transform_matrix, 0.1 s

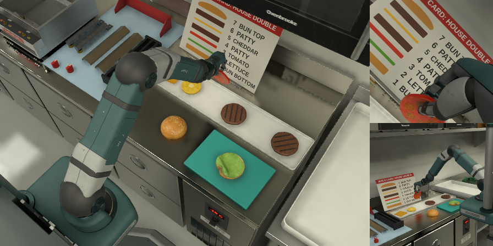R 755 48 141, 29 1 -96, 95 4 30, 3, tips 15 35 126, 22 53 126, 4 53 127. Base. Camera -46 -446 1207, 42 35 -84, 61 -79 -3
matrix: -0.046 0.954 0.295 0.755 0.999 0.043 0.015 0.048 0.001 0.295 -0.955 0.141; gripper: 0.003; thumb: 0.015 0.035 0.126; index: 0.022 0.053 0.126; middle: 0.004 0.053 0.127
base: 0.000 0.000 0.000

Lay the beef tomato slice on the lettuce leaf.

matrix: -0.037 0.955 0.295 0.749 0.999 0.035 0.012 0.042 0.001 0.295 -0.955 0.140; gripper: 0.000; thumb: 0.015 0.045 0.123; index: 0.021 0.047 0.124; middle: 0.004 0.050 0.125
